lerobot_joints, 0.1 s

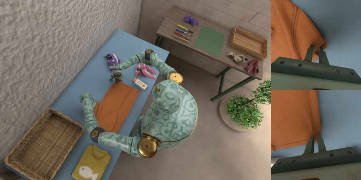R joints 89 39 -101 90 -125 86 -62, 525 -218 14, 0 0 -100, 100 0 0, 14. L joints 83 16 -87 60 105 -96 -16, 598 116 14, 0 -1 -100, 100 1 0, 19. Torso joints 272. Base. Camera 222 329 1148, 9 -43 -90, -90 -42 12
{"right_j1.pos": 88.9, "right_j2.pos": 39.4, "right_j3.pos": -100.6, "right_j4.pos": 89.9, "right_j5.pos": -124.5, "right_j6.pos": 86.0, "right_j7.pos": -61.9, "right_grip.pos": 12, "left_j1.pos": 82.7, "left_j2.pos": 15.5, "left_j3.pos": -87.0, "left_j4.pos": 59.8, "left_j5.pos": 105.2, "left_j6.pos": -95.5, "left_j7.pos": -15.7, "left_grip.pos": 17, "t1.pos": 272.0, "forward.pos": 0.0, "left.pos": 0.0, "turn_left.pos": 0.0}

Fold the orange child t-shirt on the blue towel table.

{"right_j1.pos": 88.0, "right_j2.pos": 39.8, "right_j3.pos": -100.5, "right_j4.pos": 90.1, "right_j5.pos": -124.4, "right_j6.pos": 85.1, "right_j7.pos": -61.7, "right_grip.pos": 10, "left_j1.pos": 82.1, "left_j2.pos": 16.2, "left_j3.pos": -87.3, "left_j4.pos": 61.2, "left_j5.pos": 104.5, "left_j6.pos": -94.9, "left_j7.pos": -15.1, "left_grip.pos": 12, "t1.pos": 271.2, "forward.pos": 0.2, "left.pos": 0.0, "turn_left.pos": 0.0}
